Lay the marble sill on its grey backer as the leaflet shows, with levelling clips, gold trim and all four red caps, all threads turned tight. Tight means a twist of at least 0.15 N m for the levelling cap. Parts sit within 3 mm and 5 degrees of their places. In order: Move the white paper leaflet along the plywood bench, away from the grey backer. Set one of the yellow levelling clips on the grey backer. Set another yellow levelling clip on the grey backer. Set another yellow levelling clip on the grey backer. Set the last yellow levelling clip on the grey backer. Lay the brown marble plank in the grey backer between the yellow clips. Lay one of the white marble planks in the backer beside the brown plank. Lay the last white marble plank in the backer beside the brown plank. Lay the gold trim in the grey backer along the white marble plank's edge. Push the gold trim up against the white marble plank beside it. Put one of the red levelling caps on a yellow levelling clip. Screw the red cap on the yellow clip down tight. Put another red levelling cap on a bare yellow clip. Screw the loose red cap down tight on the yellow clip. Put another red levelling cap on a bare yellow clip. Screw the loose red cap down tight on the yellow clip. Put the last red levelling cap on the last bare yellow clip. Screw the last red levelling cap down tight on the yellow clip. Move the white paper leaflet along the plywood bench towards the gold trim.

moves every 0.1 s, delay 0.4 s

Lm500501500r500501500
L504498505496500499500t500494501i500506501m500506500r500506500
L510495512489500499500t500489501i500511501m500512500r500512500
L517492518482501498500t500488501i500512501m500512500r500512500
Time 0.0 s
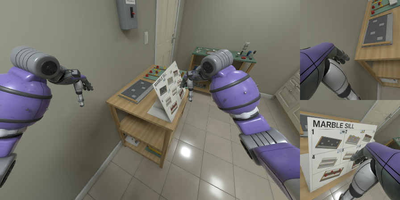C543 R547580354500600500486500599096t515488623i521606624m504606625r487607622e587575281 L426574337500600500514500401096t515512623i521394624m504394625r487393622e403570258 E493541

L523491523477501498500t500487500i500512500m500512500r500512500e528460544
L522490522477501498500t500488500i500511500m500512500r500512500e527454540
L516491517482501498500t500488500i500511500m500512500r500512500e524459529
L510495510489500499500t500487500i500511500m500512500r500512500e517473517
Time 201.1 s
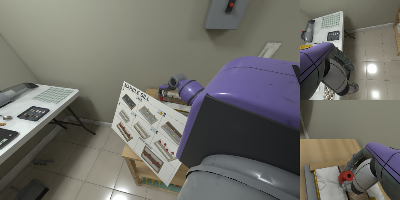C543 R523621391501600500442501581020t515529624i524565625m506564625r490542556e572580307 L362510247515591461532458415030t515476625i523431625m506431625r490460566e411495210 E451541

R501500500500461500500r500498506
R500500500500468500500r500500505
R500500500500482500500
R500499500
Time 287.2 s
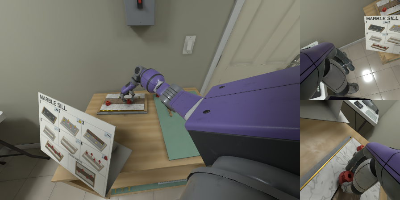C543 R462618378501600500402501481023t515528625i523567625m506566625r490540566e525567325 L363507246515591461532458415030t515476625i523431625m506431625r490460566e415490213 E451541

R500501500501544500500t501510497i499494498r500500497
R500501500500551500500r500500497e514528480
R500501500500555501500i499494499r500500497 Le499500499
R500501500501558501500t501511497i499495499r500500497
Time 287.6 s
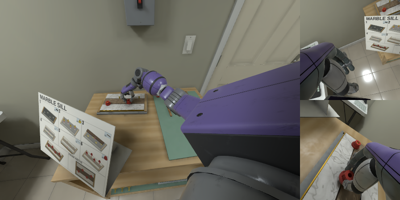C543 R462618378501600500400501498018t515532623i524565625m506565624r490540564e530571324 L363507246515591461532458415030t515476625i523431625m506431625r490460566e415490213 E451541

R499501501501558500500
R499501501500560500500r500501497
R500501501500559499500
R500501502500560499500
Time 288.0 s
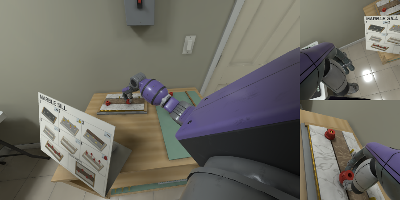C543 R462618378500600500424501565017t515532623i524564624m506564624r490540561e537582316 L363506246515591461532458415030t515476625i523431625m506431625r490460566e415490213 E451541

R500501502500559499500t502512497r500501499
R501501501500554499500
R501501501500547498500
R501501501500540498500t504513496i499497499r500501499
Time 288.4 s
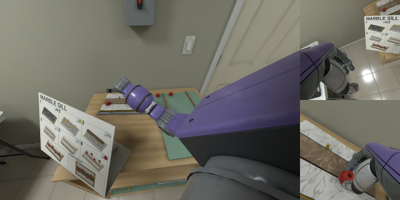C543 R462618378499600500500500600017t515531624i524564625m506563624r490541557e522587310 L363507246515591461532458415030t515476625i523431625m506431625r490460566e414490213 E451541

R501500500500523499500
hold
hold
hold
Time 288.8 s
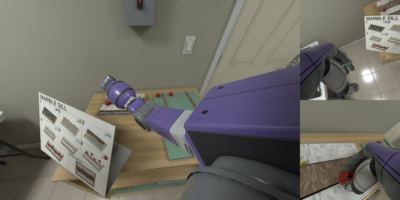C543 R462619378500600500576500565017t513531624i523563624m506563624r490542556e499576309 L363507246515591461532458415030t515476625i523431625m506431625r490460566e414491213 E451541

R501499501499498499500t502509498i500497499m500498499
R501498501499494499500t501503500i500499500m500499500e508507502
R501498501499482500500t500499500i500501500m500501500 Le501500501
R501498501499468500500t500499500i500502500m500501500
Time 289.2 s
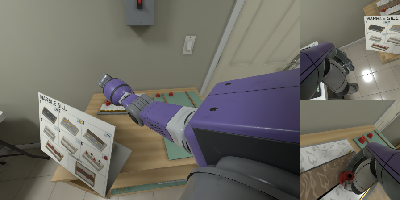C543 R462618378500600501584500554017t514531624i523563624m506563624r490543556e494569310 L363507246515591461532458415030t515476625i523431625m506431625r490460566e414491212 E451541

R501499500499455500500t500499499i500503500m500502500
R501501499499447500500t499499499i500503500m500503500
R501501500499444500500t499495499i500505500m500506500r500499502e556521503
R500500500499443500500t500494500m500506500r500499505
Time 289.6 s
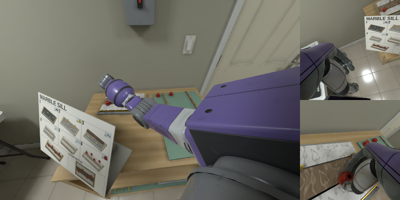C543 R462618378500600500573500568020t515528624i523564624m506564624r490543556e498573310 L363506246515591461532458415030t515476625i523431625m506431625r490460566e415490213 E451541

R500500499499443500500t500496501i500504501m500504501r500499506
R500500499499442500500t501498501m500502501r500499505
R500500499499442500500r500499505
R500500500499444501500m500501500r500499504
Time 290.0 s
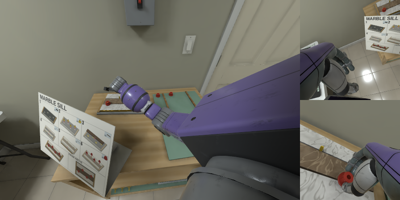C543 R462618378501600500506500600028t514525624i523569624m506568624r490542557e517586309 L363507246515591461532458415030t515476625i523431625m506431625r490460566e415490213 E451541

R500500501499445501500
R500499501499447501500
R500499501499450501500r500500501
R500499501499453501500
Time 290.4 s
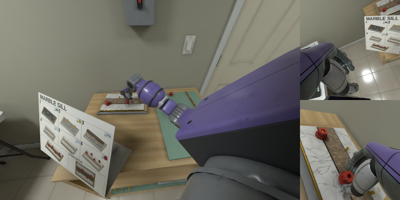C543 R462618378502600500430501571035t515522624i524572625m506571625r490541564e535584315 L363507246515591461532458415030t515476625i523431625m506431625r490460566e415490213 E451541

R499499500499462501500
R499498499500480501500
hold
R501500500500500500500
